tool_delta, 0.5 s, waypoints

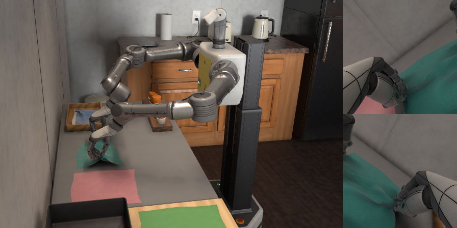R -321 805 1685, -1 100 -1, -98 -1 -21, 0, tips 18 47 135, 26 58 136, 5 52 135, -11 51 131. L -288 805 1492, -4 100 -2, 98 5 21, 0, tips 17 -43 134, 24 -57 133, 5 -53 130, -11 -73 132. Base. Camera 853, 1 38 93, 100 -3 0

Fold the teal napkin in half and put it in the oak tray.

R500500488500499500500t506541477i494475488m501489494r500500500 L500502488498501500500t501496499i500506498m500501499r500500500 B500500500
